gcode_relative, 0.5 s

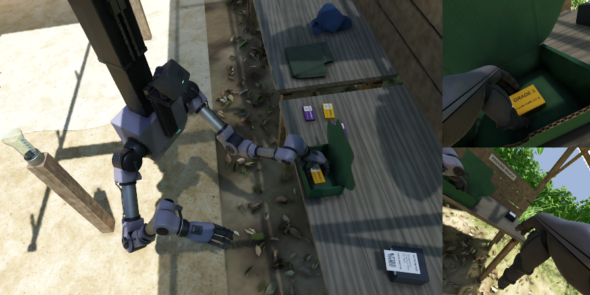R 521 -284 175, 39 18 -91, 82 38 42, 96, tips 15 -12 123, 26 105 124, 5 106 125, -16 106 122, -40 102 103. L 729 251 21, 19 -18 -97, -79 -61 -4, 65, tips 15 -6 125, 24 -86 125, 5 -86 125, -14 -87 122, -36 -87 109. Base. Camera 866 -570 1346, -38 45 -81, 85 52 -11

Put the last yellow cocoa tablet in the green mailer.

T2 G91 G1 X-3.0 Y3.2 Z69.5 A0.0 B0.0 C0.0 S65.0
T2 M100 (index) -0.2 -1.7 0.0
T2 M100 (middle) 0.0 -1.6 0.0
